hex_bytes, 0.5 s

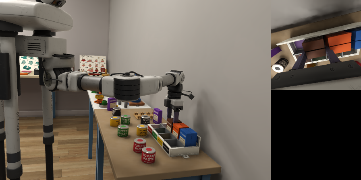R 206 362 1068, 0 100 -1, 27 -1 -96, 62. Base. Camera 452, 1 20 98, 100 -6 0

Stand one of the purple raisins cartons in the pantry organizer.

7FF8057678008008006F9800800800
